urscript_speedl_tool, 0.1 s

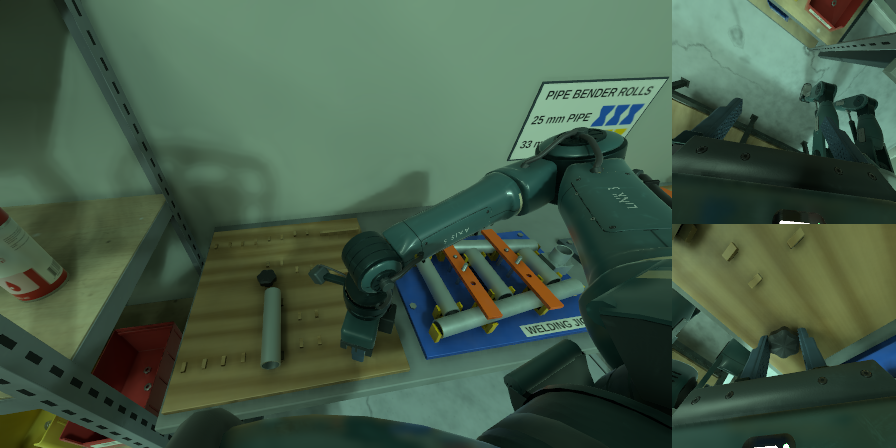R 45 458 221, 0 100 -1, 31 1 95, 39. L -454 313 -99, 0 100 0, 88 0 48, 110. Base. Head -24 40. Camera 488, 0 64 77, 100 0 0

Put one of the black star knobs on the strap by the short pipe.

speedl(in_tool([-0.001, -0.001, -0.071, 0.00, 0.00, 0.00]), a=5) # right
rq_move(184) # right
speedl(in_tool([0.000, 0.000, 0.000, 0.00, 0.00, 0.00]), a=5) # left
rq_move(0) # left
set_base([0.000, 0.000, 0.00])
set_head([0.00, 0.00])
